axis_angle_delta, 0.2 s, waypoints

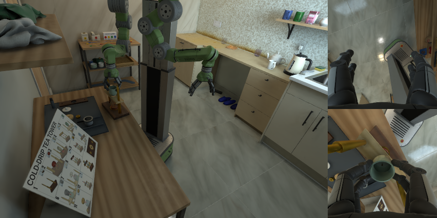R 305 -81 186, 0 0 -100, -51 86 -1, 40, tips 19 -28 146, 18 28 146, -18 29 146, -18 -30 146. L 53 464 237, 0 0 -100, 67 -74 0, 126, tips 18 74 147, 18 -74 147, -18 -74 147, -18 74 147. Base. Camera 1052 777 791, -71 -42 -57, -54 84 7

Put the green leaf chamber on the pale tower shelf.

right position: 0.0 0.1 -0.3; rotation: -0.97 -0.25 0.01 0.5; gripper: 2.6; thumb: 0.0 0.9 -0.2; index: 0.1 -1.2 -0.3; middle: 0.1 -1.5 -0.4; ring: 0.1 1.6 -0.4
left position: 0.0 0.0 0.0
base: 0.0 0.0 0.0
